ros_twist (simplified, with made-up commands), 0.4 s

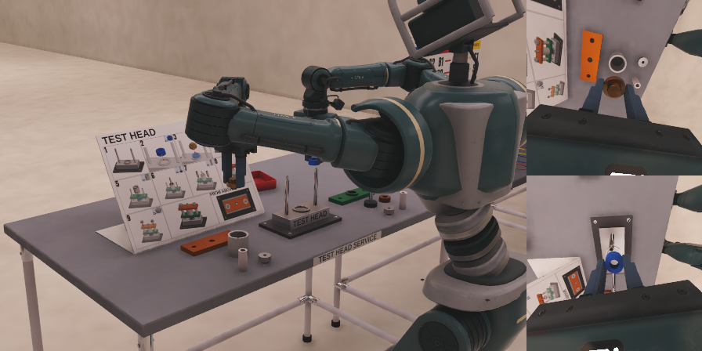R 451 -35 179, -1 0 -100, -98 -18 1, 28. L 427 262 184, 0 0 -100, -100 0 0, 35. Base. Camera -645 1149 628, 71 -64 -30, -67 -74 0

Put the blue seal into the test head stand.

right_twist: {linear: {x: 0.009, y: 0.090, z: -0.105}, angular: {x: 0.00, y: 0.00, z: 0.02}}
right_gripper: {position: 0.000}
left_twist: {linear: {x: 0.000, y: 0.000, z: 0.000}, angular: {x: 0.00, y: 0.00, z: 0.00}}
left_gripper: {position: 0.000}
cmd_vel: {linear: {x: 0.000, y: 0.000}, angular: {z: 0.000}}
